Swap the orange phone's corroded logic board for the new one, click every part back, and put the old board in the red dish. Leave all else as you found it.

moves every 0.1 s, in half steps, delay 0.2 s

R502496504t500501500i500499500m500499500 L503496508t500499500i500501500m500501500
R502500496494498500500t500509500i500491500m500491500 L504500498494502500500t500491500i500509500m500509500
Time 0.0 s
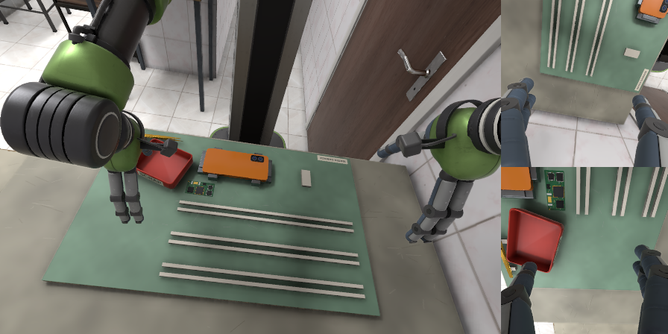C555 R458606310500600500505500400126t500425646i512574647m488574647e469521374 L568576296500600500495500600126t500575645i512426647m488426647e577481356

R505504484486494499500t500512500i500488500m500488500 L505508484486506499500t500488500i500512500m500512500
R507508481482486499500t500511500i500489500m500489500 L506510479482506499500t500489500i500511500m500511500
R511506491482478499500t500510499i500490499m500490499 L505506486t500489500i500511500m500511500
R510502499488476501500t500511500i500489500m500489500 Lt500489500i500511500m500511500
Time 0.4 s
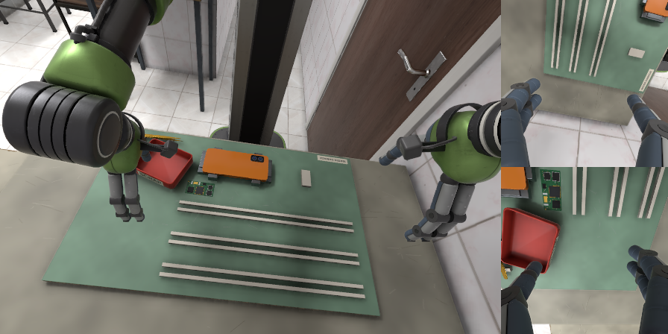C555 R458607309500600498506498400116t500433646i512566647m488566647e469522374 L568577295500600498496502600117t500568646i512434647m488434647e577481356

R506500505t500511500i500489500m500489500 Lt500489500i500511500m500511500
Rt500512500i500488500m500488500 Lt500489500i500511500m500511500
Rt500511500i500489500m500489500 Lt500489500i500511500m500511500
Rt500511500i500489500m500489500 L501498508t500489500i500511500m500511500
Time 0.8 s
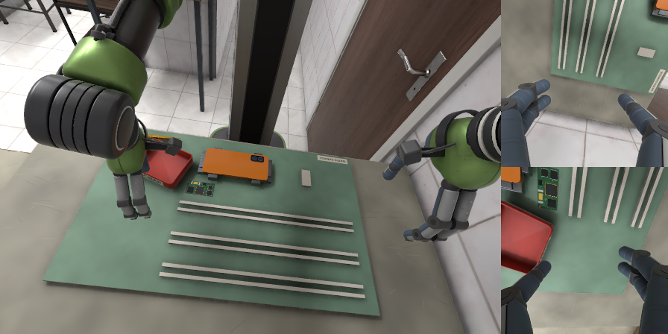C555 R459608307501599490518490402088t500447646i512552647m488552647e470526378 L568578292500600492498508600088t500553646i512448647m488448647e577481356

Rt500511500i500488500m500488500 Lt500489500i500511500m500511500
Rt500512500i500488500m500488500 Lt500489500i500512500m500512500
Rt500512500i500488500m500488500 Lt500488500i500512500m500512500
R502496504t500506499i500495499m500495499 Lt500488500i500512500m500512500
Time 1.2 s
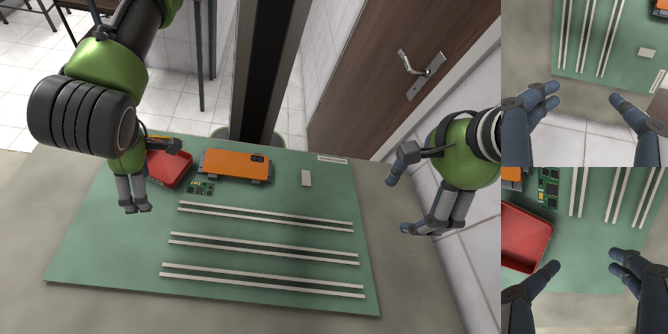C555 R459608307501599490518490402061t500460646i512538647m488538647e471526379 L568578292500600492498508600062t500540646i512461647m488461647e577481356

R502496506t500521494i500484496m500484496 Lt500487500i500513500m500513500
R502494506t500507498i500495499m500495499 Lt500487500i500513500m500513500
Rt500518495i500486497m500486497 Lt500488500i500513500m500513500
Rt500492503i500505502m500505502 Lt500490497i500508498m500508498
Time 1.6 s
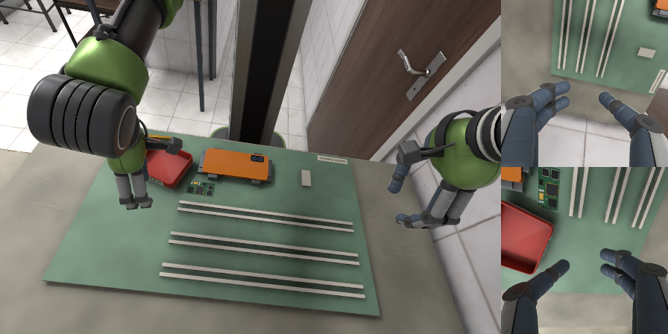C555 R459608307501599490518490402032t500476643i512525645m488525645e471526379 L568578292500600492498508600034t500526646i512475647m488475647e577481356

Ri500505502m500505502 Lt500497499i500503499m500503499
Lt500491497i500507498m500507498
Lt500481491i500515494m500515494
Lt500501500i500500501m500500501
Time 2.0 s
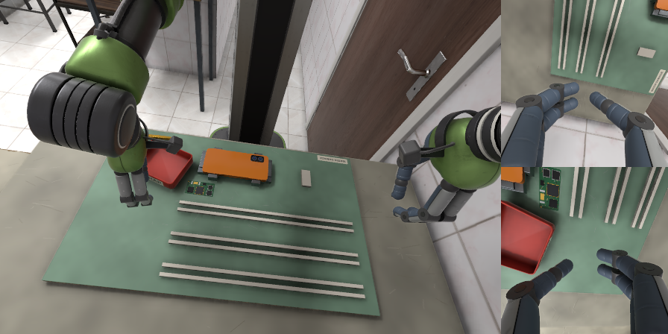C555 R459608307501599490518490402035t500474645i512526646m488526646e471527379 L568578292500600492498508600014t500516644i512484646m488484646e577481356

L501498508t500506503i500496502m500496502
L498502506498504502500
L492512503495510506500
L484522499491518511500t500502501
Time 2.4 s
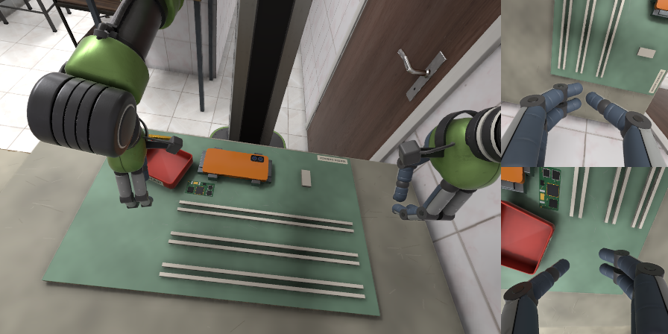C555 R459608307501599490518490402039t500471646i512527647m488527647e471527379 L568578292500600492498508600008t500513644i512488646m488488646e577481356

L476534496485528513500
L467544495483536517500e496566526
L462552497480544520500e495582535
L456560500476550522500e496600545
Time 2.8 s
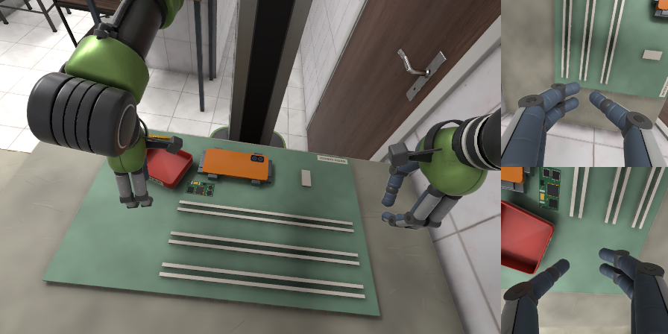C555 R459608307501599490518490402039t500471646i512527647m488527647e471527379 L565583290493599487509513599013t500515645i512486647m488486647e577485357

L450562508474560524500e496598550
L447566518472568524500e497600556
L446566528470576525500e497600564
L447566542468582523500e498602574
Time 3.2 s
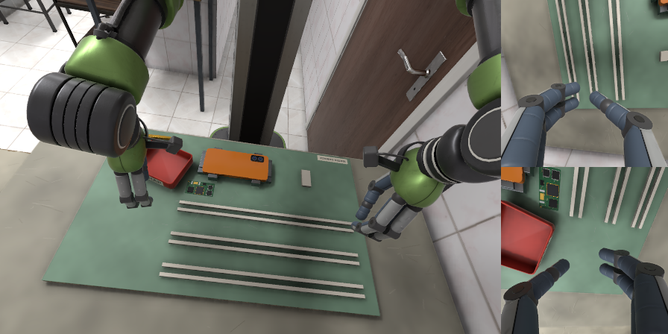C555 R459608307501599490518490402039t500471646i512527647m488527647e471526379 L557593289476595480534528590013t500515646i512486647m488486647e576499363

L448564556466588521500e501602584
L454562572465594517500
L461558587465598513500
L472552603464602507500
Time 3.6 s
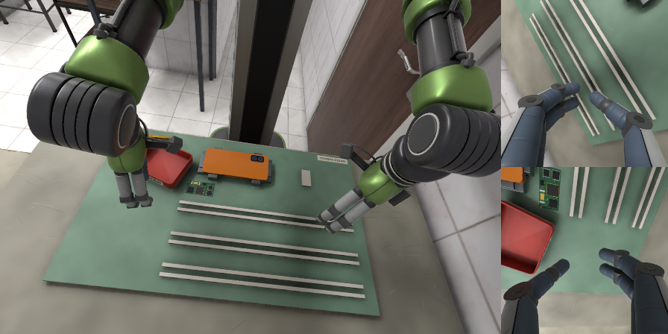C555 R459608307501599490518490402039t500471646i512527647m488527647e471527379 L547604295454587480565548559013t500515646i512486647m488486647e575517375

L483548616464604503500
L496542625466606497500
L510536628465606491500
L523528629467604485500
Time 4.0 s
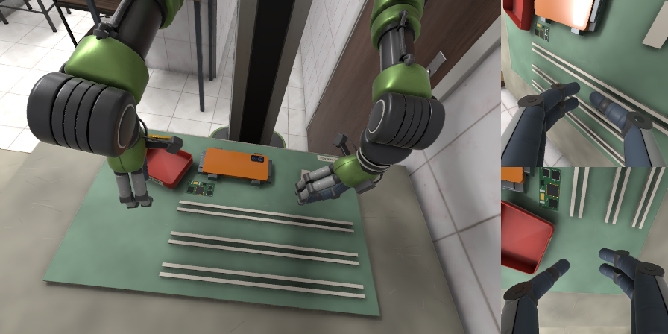C555 R459608307501599490518490402039t500471646i512527647m488527647e471527379 L542612309443582492581557512013t500515646i512486647m488486647e577534394

L533520628466602481500
L542512623468598477500
L549502614470592474500
L554492602469586470500
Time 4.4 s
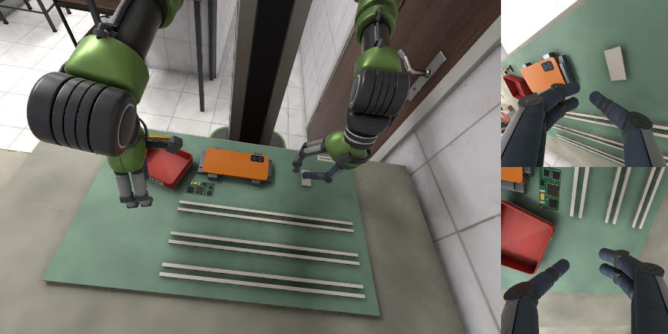C555 R459608307501599490518490402039t500471646i512527647m488527647e471526379 L546617333451587510572546447013t500515646i512486647m488486647e580545417

L558484592471578470500
L557478580473570468500
L556474570475562470500
L549470558480554472500
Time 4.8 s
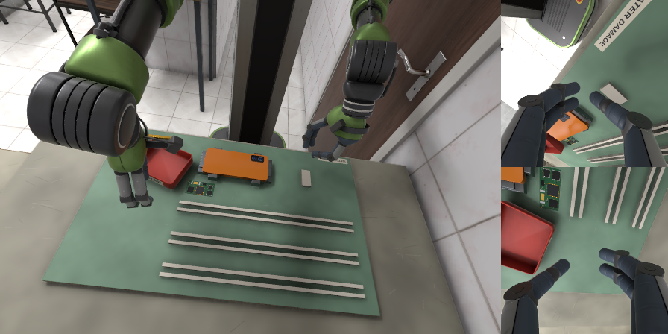C555 R459607307501599490518490402039t500471646i512527647m488527647e471526379 L555617349472595513543524413013t500515646i512486647m488486647e585549438

L544470549482546473500
L537470537484538477500
L530474528488530481500
L522480520491522487500
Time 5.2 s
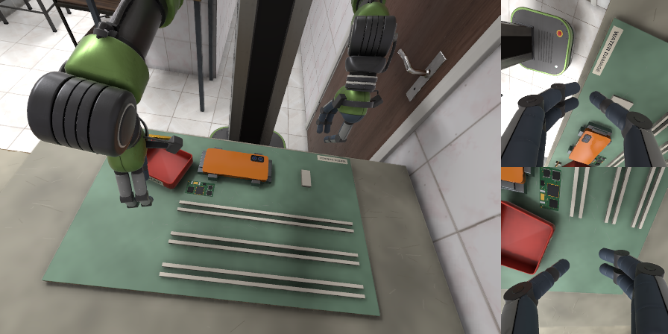C555 R459607307501599490518490402039t500471646i512527647m488527647e471526379 L563613358490599507520509402013t500515646i512486647m488486647e590549454

L513486513
L507494507498506496500
hold
hold
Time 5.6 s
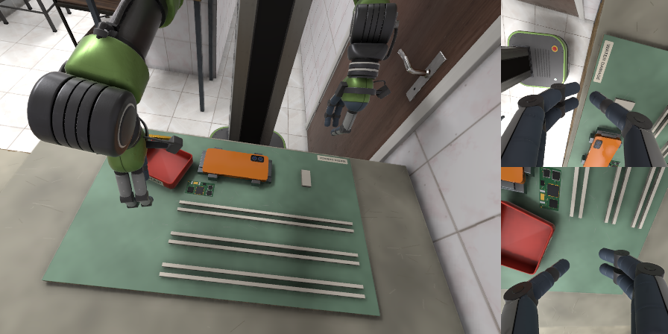C555 R459607307501599490518490402039t500471646i512527647m488527647e471526379 L567609361499600502505502400013t500515646i512486647m488486647e592548460

hold
hold
hold
L500498504
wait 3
R502500504498496500500
R505500508498492500500 L502498504
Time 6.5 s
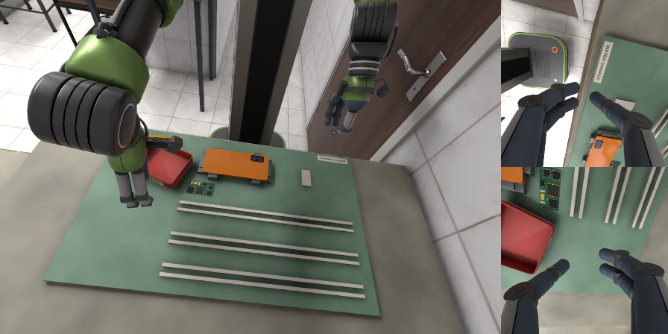C555 R459608307501599490518490402039t500471646i512527647m488527647e471526379 L567609362500600502505502400013t500515646i512486647m488486647e592548461

R509500511496482500500 L502498504498500500500
R511500515496474502500
R514500523496464502500
R516500529498458504500
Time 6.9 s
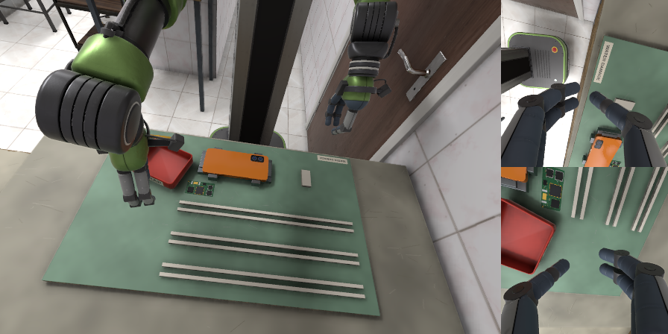C555 R460608308501599488524488404039t500471646i512527647m488527647e471528380 L567609362500600502505502400013t500515646i512486647m488486647e592548461

R517500535500454504500 L500500502
R517498539502452506500
R513498539505452508500
R513496537505452508500
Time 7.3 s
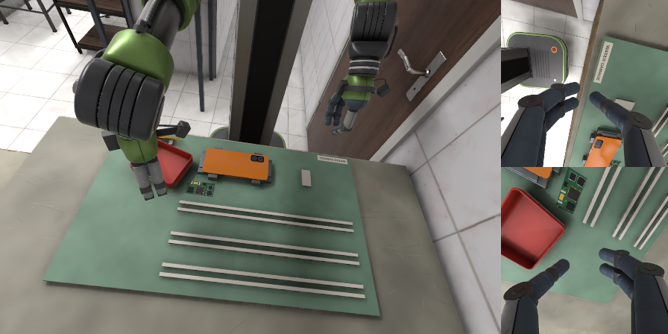C555 R463608312502599488546488412039t500471646i512527647m488527647e474533387 L567609362500600501505501400013t500515646i512486647m488486647e592548461

R515498533503452508500
R518498529500452506500
R522500524498452506500
R524498522498454506500
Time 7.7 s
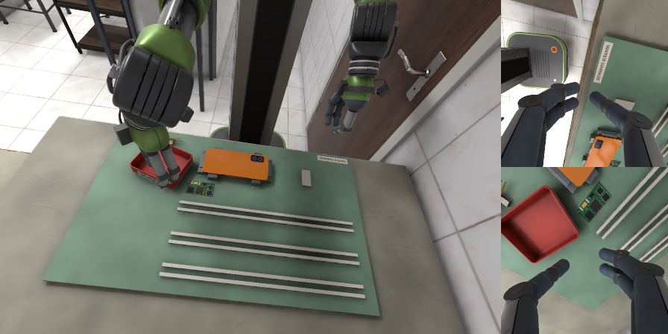C555 R465608318501600491569492428039t500471646i512527647m488527647e476538395 L567609362500600501505501400013t500515646i512486647m488486647e592548461

R526498520498452506500
R528498518498452504500
R529500516498452504500
R531500514498452504500
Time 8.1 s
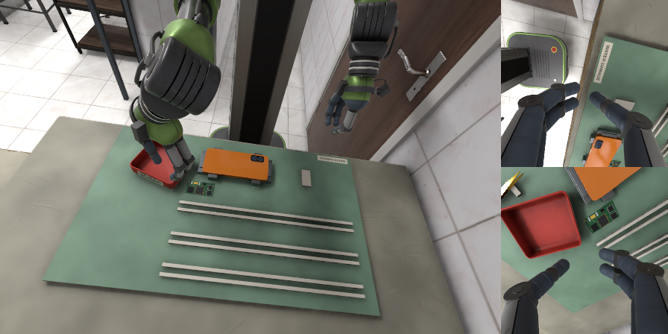C555 R469608321501600490586494449039t500471646i512527647m488527647e479542403 L567609362500600501505501400013t500515646i512486647m488486647e592548461

R533500513496452504500
R537498513496452504500
R539498513496454504500
R541498513496454502500
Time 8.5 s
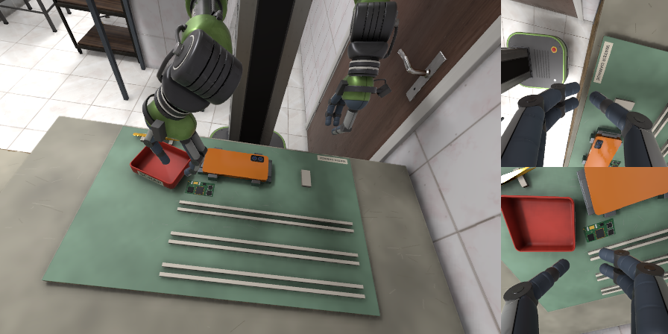C555 R474608323501599489597496474039t500471646i512527647m488527647e480544409 L567609362500600501505501400013t500515646i512486647m488486647e592548461

R545498510496452502500
R547500512496452502500
R551498512496452502500
R551500512496452502500
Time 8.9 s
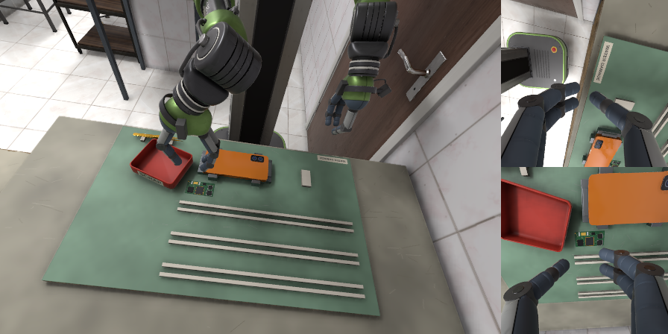C555 R480608325502599488600498497039t500471646i512527647m488527647e481546416 L567609362500600501505501400013t500515646i512486647m488486647e592548461

R555498512494452502500
R557500513494452500500
R561498515494452500500
R564498517496452500500
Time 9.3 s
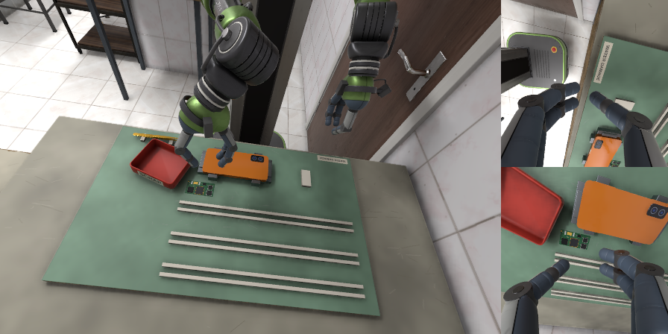C555 R490608327504599487596500528039t500471646i512527647m488527647e482547422 L567609362500600501505501400013t500515646i512486647m488486647e592548461

R566498517494452500500
R568498519494452500500
R570498520494452498500
R572498522496454498500
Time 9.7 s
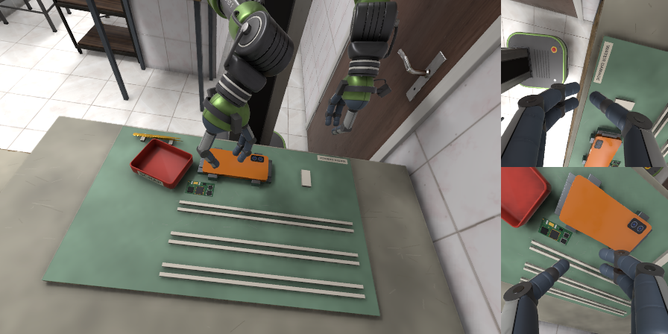C555 R500608329507599486585501553039t500471646i512527647m488527647e482548427 L567609362500600501505501400013t500515646i512486647m488486647e592548461

R574498526496454498500
R577498528496452498500
R579498530496452498500
R579498534496452498500
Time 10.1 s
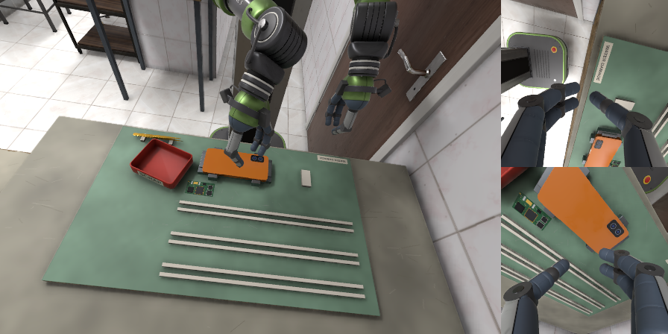C555 R512608332511598486568503574039t500471646i512527647m488527647e481549431 L567609362500600501505501400013t500515646i512486647m488486647e592548461

R579498536496452496500
R581498539496452496500
R582498541496452496500
R582498545496452496500
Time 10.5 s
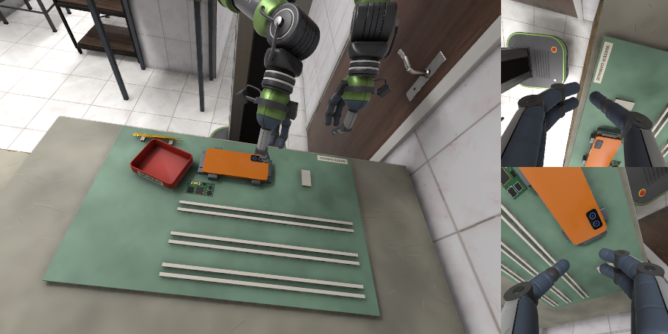C555 R525607337516598487545504589039t500471646i512527647m488527647e481549434 L567609362500600501505501400013t500515646i512486647m488486647e592548461

R582498547496452496500
R582498549498452496500
R576498548498456496500
R566498545498462496500
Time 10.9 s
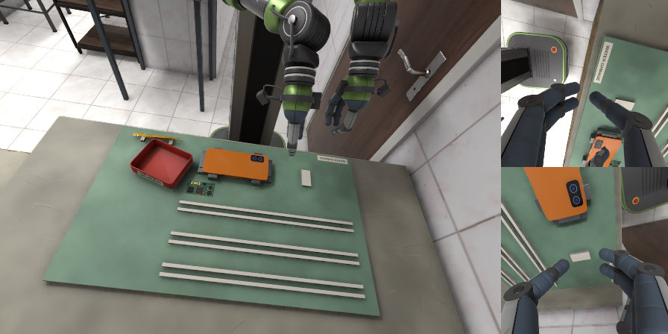C555 R539607345520597490519506598039t500471646i512527647m488527647e480549437 L567609362500600501505501400013t500515646i512486647m488486647e592548461

R549498536498472496500
R534498525500480496500
R519498514500488498500
R509498507
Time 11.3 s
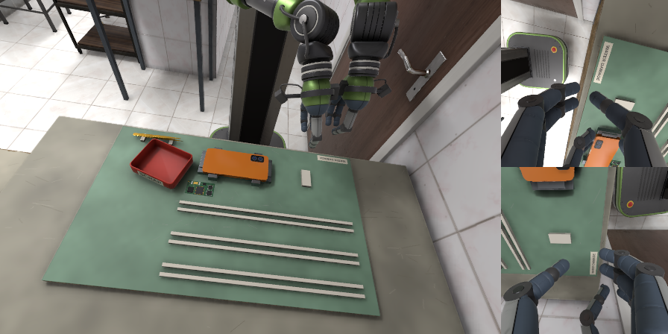C555 R550607351523597493499507600039t500471646i512527647m488527647e480549438 L567609362500600501505501400013t500515646i512486647m488486647e592548461

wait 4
R498500502
hold
R496500500
hold
R498500502
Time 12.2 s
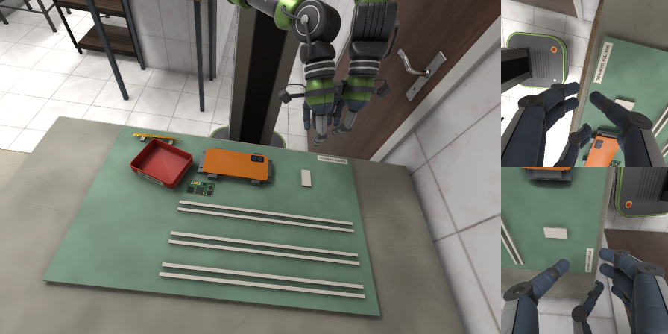C555 R552607352524597494495507600039t500471646i512527647m488527647e480549438 L567609362500600501505501400013t500515646i512486647m488486647e592548461

hold
hold
B500499500
B503492497
B508479491
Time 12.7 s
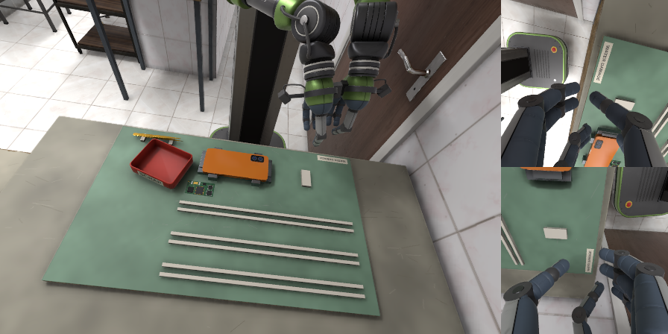C555 R551607352524597494495507600039t500471646i512527647m488527647e480549438 L567609362500600501505501400013t500515646i512486647m488486647e592548461

B514464485
B518453480
B520447478
B519446477
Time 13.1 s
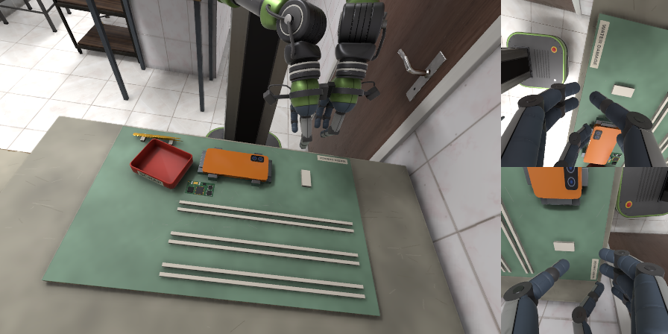C555 R539607348523597493498508600039t500471646i512527647m488527647e471549436 L556609357499600501502501400013t500515646i512486647m488486647e584548456

B518450479
B514460483
B509475489
B504490496
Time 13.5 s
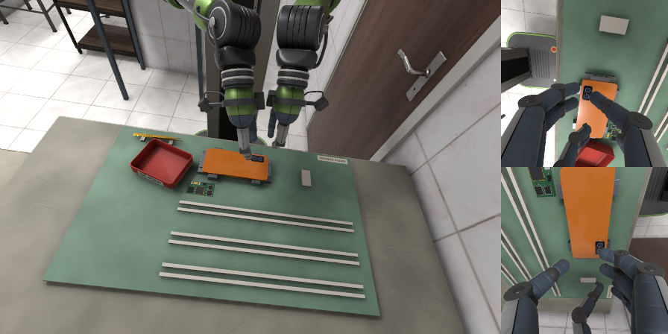C555 R507607338524597492505507600039t500471646i512527647m488527647e448549431 L524609346500600502495502400013t500515646i512486647m488486647e562548444

hold
hold
hold
hold
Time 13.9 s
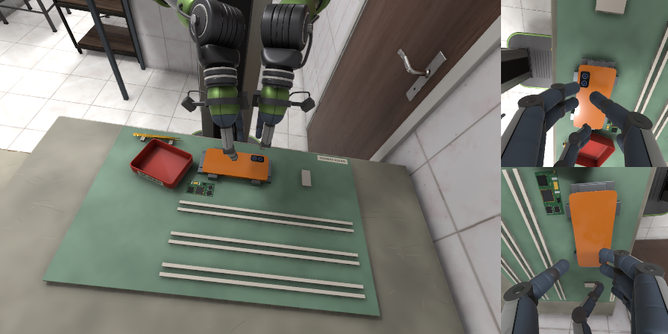C555 R503607337524597492506507600039t500471646i512527647m488527647e440549429 L520609345500600501494501400013t500515646i512486647m488486647e555548441

hold
hold
hold
hold
